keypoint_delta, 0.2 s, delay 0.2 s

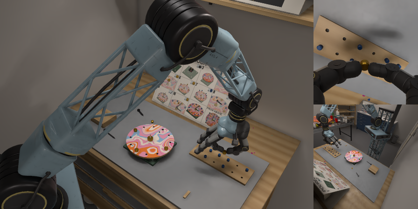R 284 809 793, -8 100 2, -97 -8 21, 9, tips 0 -18 158, 30 104 172, 0 14 160, -30 100 174. Camera 1778, 1 59 80, 100 -2 0

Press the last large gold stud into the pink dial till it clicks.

R417498570493499500510501481t500513492i500495503m500482489r500495502
